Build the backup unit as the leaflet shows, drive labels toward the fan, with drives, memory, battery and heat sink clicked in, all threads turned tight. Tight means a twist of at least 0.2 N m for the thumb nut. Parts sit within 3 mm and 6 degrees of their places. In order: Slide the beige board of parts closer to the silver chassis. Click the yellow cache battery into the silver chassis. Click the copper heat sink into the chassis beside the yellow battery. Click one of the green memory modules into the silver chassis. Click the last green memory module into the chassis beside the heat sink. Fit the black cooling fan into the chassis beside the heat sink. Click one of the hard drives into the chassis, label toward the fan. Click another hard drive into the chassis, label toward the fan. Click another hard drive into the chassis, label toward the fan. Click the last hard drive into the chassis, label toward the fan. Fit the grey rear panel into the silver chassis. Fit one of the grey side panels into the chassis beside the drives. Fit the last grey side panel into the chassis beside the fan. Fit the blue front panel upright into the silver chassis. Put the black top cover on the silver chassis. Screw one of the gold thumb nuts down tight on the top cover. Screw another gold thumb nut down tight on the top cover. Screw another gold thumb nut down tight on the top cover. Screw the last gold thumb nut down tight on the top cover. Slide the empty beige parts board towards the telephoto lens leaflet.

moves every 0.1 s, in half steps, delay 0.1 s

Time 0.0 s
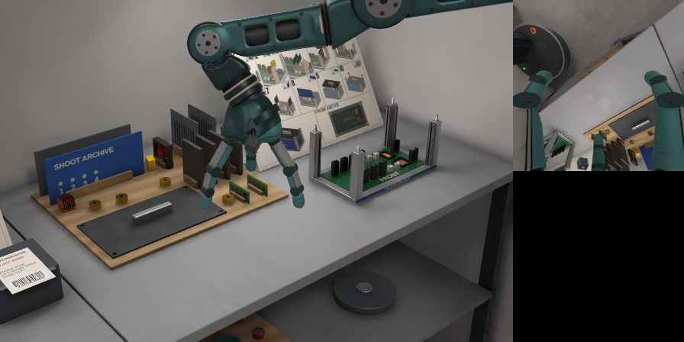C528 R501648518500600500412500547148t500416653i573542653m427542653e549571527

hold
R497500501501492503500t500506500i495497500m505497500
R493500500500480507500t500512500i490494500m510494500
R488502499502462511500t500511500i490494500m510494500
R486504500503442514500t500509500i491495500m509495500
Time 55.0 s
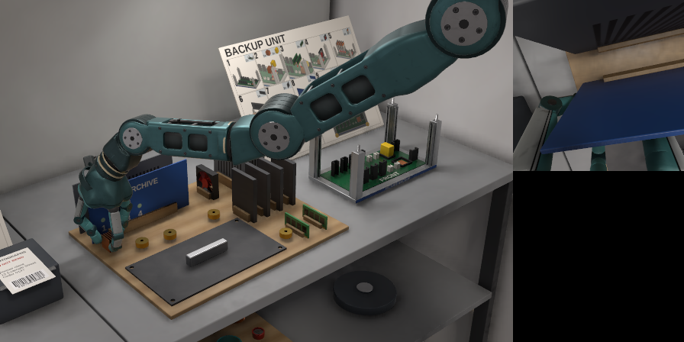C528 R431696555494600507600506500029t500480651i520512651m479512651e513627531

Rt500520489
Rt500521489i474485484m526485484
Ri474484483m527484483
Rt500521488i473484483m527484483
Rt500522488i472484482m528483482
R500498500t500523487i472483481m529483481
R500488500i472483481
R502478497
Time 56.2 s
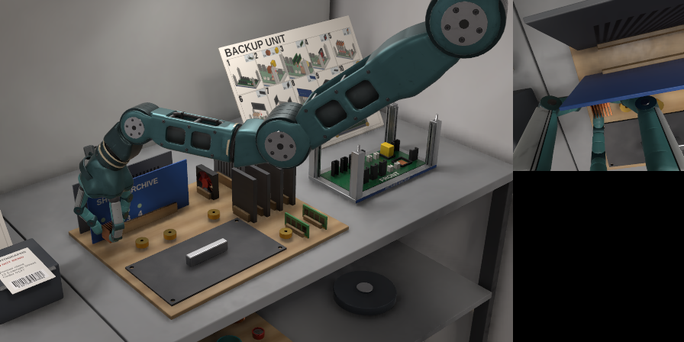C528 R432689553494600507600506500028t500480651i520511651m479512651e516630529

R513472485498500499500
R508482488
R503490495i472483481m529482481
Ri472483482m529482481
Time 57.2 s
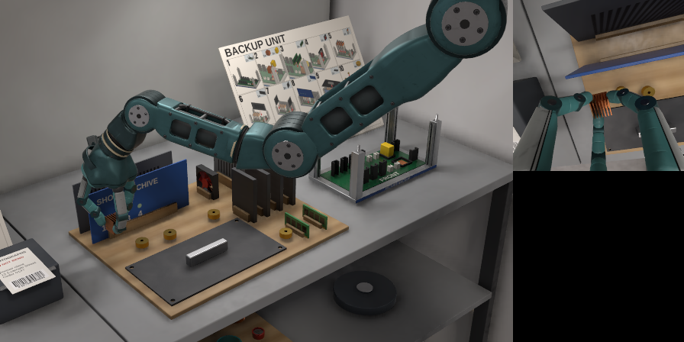C528 R435683550495600507600505500028t500480651i520511651m479512651e519634528

R555454533i472482481m528481481
R578456549i472482481m528481481
R592462556499502497500i472482481m528481481
R599470561i472482481m528481481
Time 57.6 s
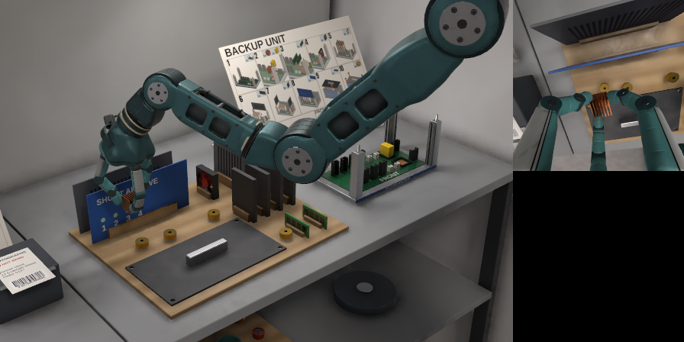C528 R445674556494600507600506500028t500480651i520511651m479512651e525638530

R599476561t500522488i472482481m528481481
R601482562i473482481m528481481
R601484562499502497500i473482481m528481481
R602486563i473482481m528481481
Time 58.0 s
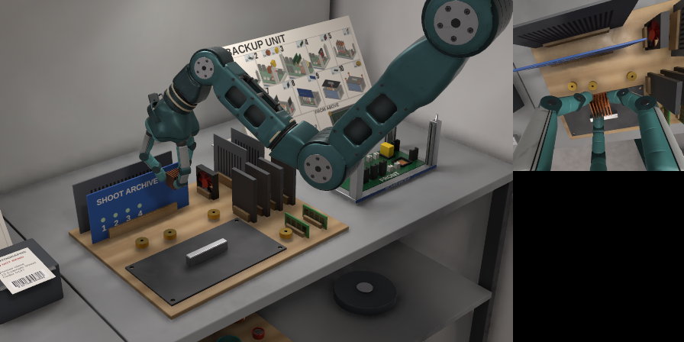C528 R467668570495600507600505499028t500480651i520511651m479512651e538645537

R602488563i473482482m528481481
R601490562i473482482m528481481
R601492562499502497500i473482481m528481481
R601494562i473482481m528480481
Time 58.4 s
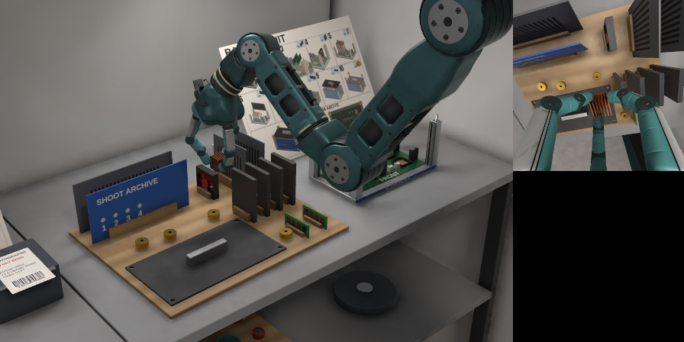C528 R485666581495600507600505498028t500480651i520511651m479512651e545647540

R602496563i473481481m528480481
R601498562499502497500i473481481m528480480
R601500562i473481481m528480480
R601502562i473481481m528480480
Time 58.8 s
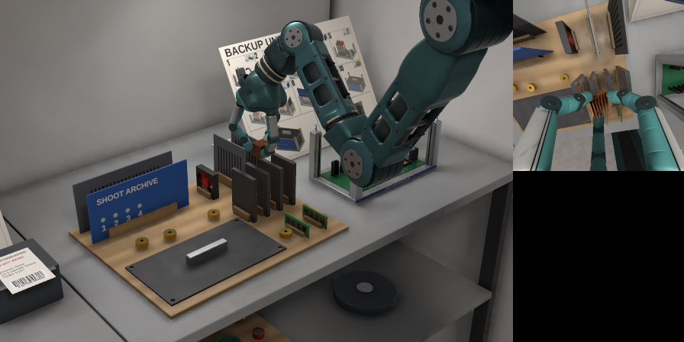C528 R506665594496600507600504497028t500480651i520511651m479512651e554648546

R601502562i473481481m527480480
R601502562501502498500i473481481m527480480
R599504561i473481481m527480480
R601508562499502497500i473481481m527480481
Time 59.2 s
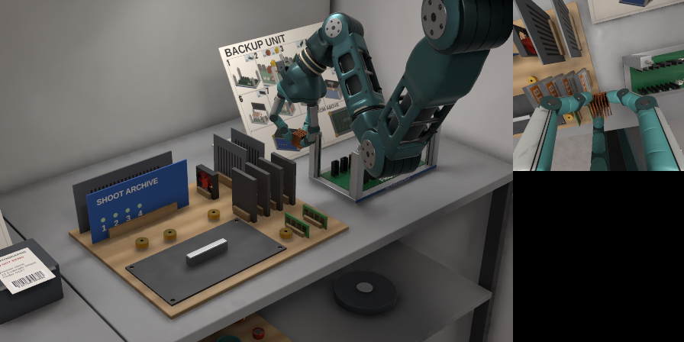C528 R526666607497600507600504496028t500480651i520511651m479512651e563647552

R599510561i473481481m527480481
R599512561i473481481m527480480
R599516561501502498500i473481481m527479480
R599520561i473481481m527479480
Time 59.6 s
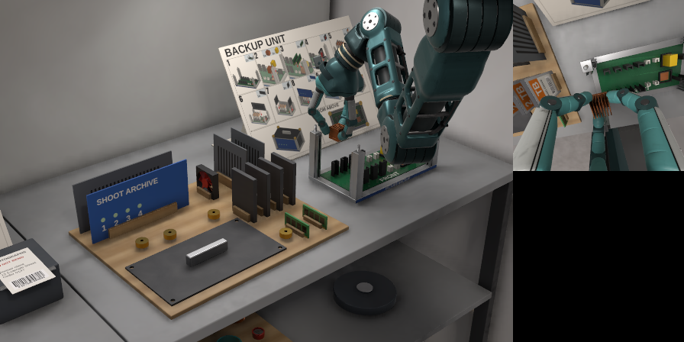C528 R549668621497600506600503495028t500480651i520511651m479512651e574643561

R597522560502502497500i473481481m527479480
R596526559i473481481m527479480
R594534557i473481482m527479481
R589544554i473481482m527479481
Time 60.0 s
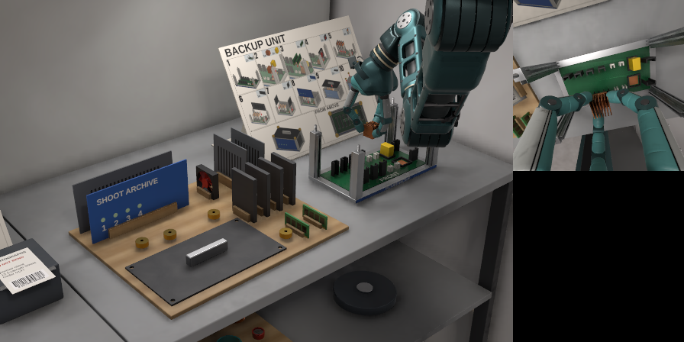C528 R566673632499600507600502494028t500480651i520511651m479512651e581639566

R579552547501502498500i474481481m527479480
R557556534i474481481m527479480
R536556522i474481481m527479480
R515548510i474481482m527479481
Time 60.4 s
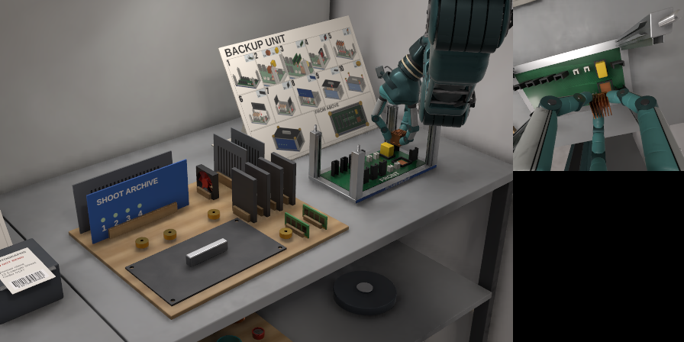C528 R583684643499600506600501493028t500480651i519511651m479512651e590631573

R505532503i474481482m527479481
R500516500i474481482m527479481
Ri474481482m527479481
Ri474481482m527479481
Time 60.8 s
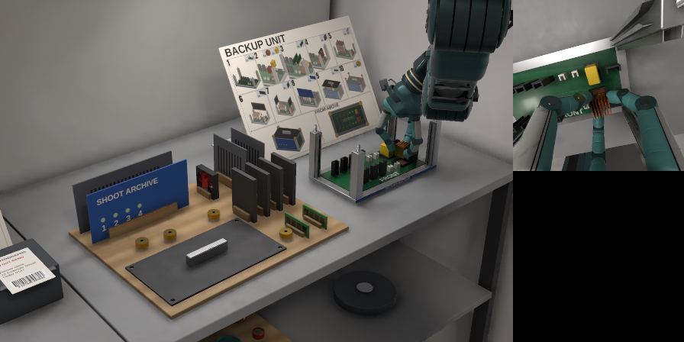C528 R585690644499600507600501493028t500480651i519511651m479512651e590630574

Rt500523488i474480482m527479481
R498500499i474480482m527479481
R498506499501500503500i474480481m527479480
R500514500502500504500i474480481m527479480
R501514498t500523487i474480482m527479480
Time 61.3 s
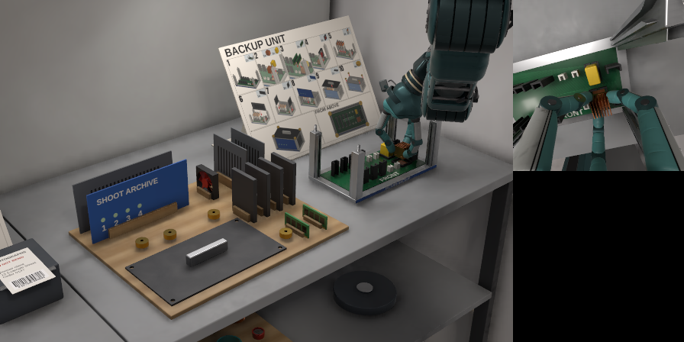C528 R584691643499600507600502493028t500480651i519511651m479512651e590631573

R501512498i474480482m527479480
R501508498i474480482m527479480
R501506498i474480482m527479480
R500508500i475480482m527479480
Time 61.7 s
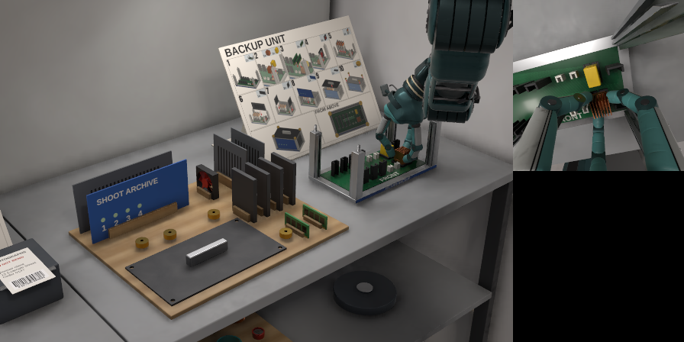C528 R585694643498600508600503493028t500480651i519511651m479512651e591631573

R500508500i475480482m526478480
R500510500i475480482m526478480
R498512499i475480482m526478480
R499516497i475480482m526479481
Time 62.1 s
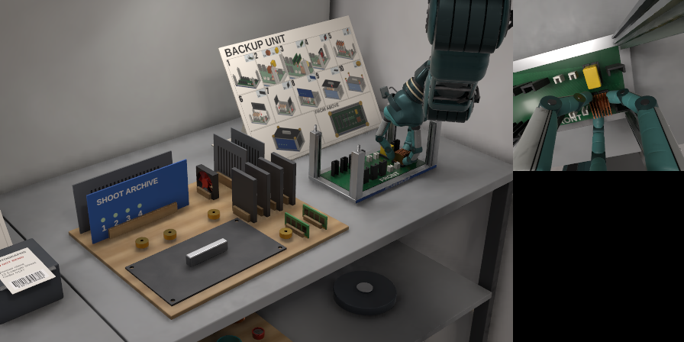C528 R585695643498600508600503493028t500480651i519511651m479512651e591631573

R499520497t500522488i475480482m526479481
R499522497i475480482m526479481
Ri475480482m526479481
Ri475480483m525479482
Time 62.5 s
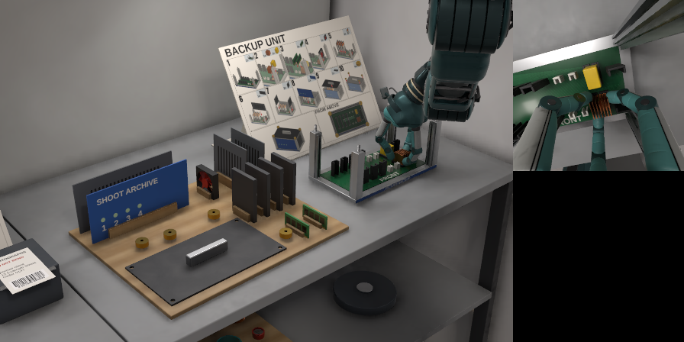C528 R585696643498600509600503493028t500480651i519511651m480512650e591630573

Rt500523487i471483481m528484483
R499518497
R499510497
R500504500500500500500t500518491i478487487m522487489
R500504500t500506498i492495497m508495497
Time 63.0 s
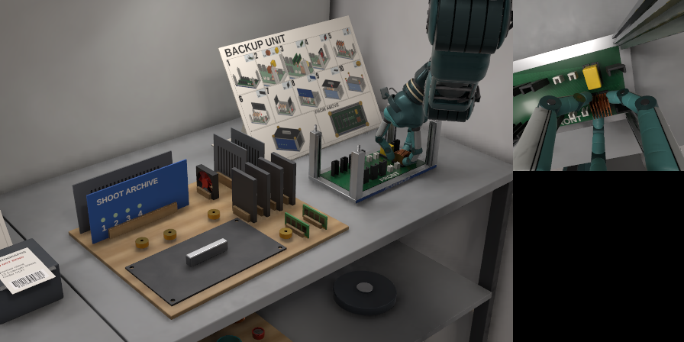C528 R585696643497600509600503493028t500480651i519511651m480512650e591631573

Rt500499500i500500501m501500500
Rt500499500i501500500m499500500
Rt500499500i501501500m499501500
Rt500498500i501501499m498501500
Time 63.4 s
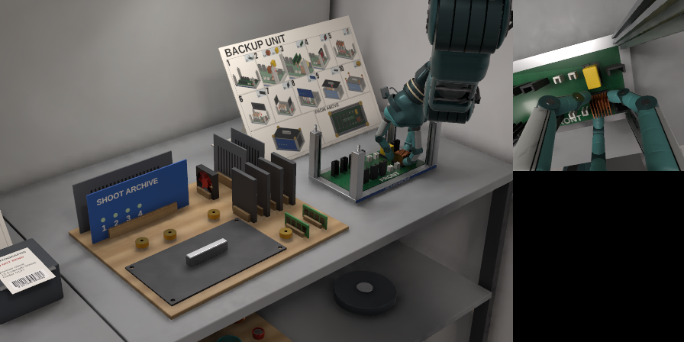C528 R585695643497600509600503493031t500478651i521512652m478513650e591631573

R498504499i501501499
Rt500498499i501501499
Rm498501501
hold
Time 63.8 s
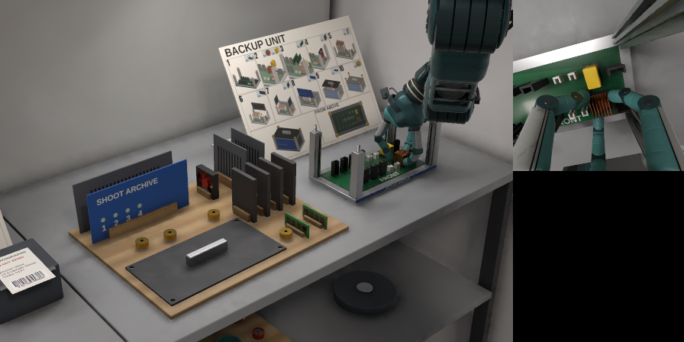C528 R585696643497600509600503493035t500476651i523513651m477513649e591631573

Rt500501500m497502501
Rt500501500
hold
R500502500
R501492498e500490500
R500476500t500498500m498501501e500474500
R500458500t500496501i502501501m499500501e498462499
R498450499t500496501m500500501e498458499
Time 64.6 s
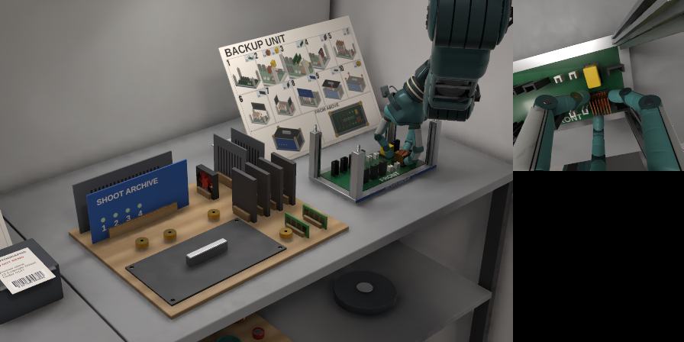C528 R585692643497600509600503493037t500475651i523513651m475515650e591627573

R499452497t500497501m500500501e498458499
R498464499t500498501i502501501m500500501e500456500
R500480500m500500501e499470502
R500494500e500488500
